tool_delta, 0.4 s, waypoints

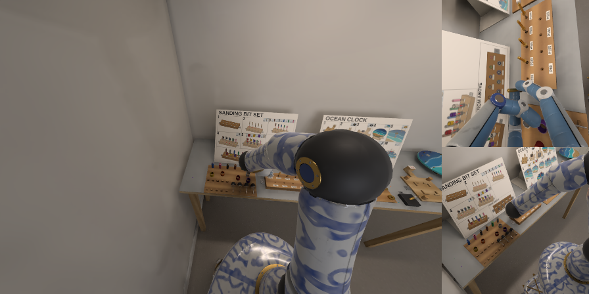R 234 592 422, 54 74 41, -48 67 -56, 15, tips 0 27 99, 9 4 148, -9 4 148. Base. Camera 1541, 0 72 69, 100 0 0

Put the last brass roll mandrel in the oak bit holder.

R510491520524497514485t500500501i493498497m507499497 B500500500
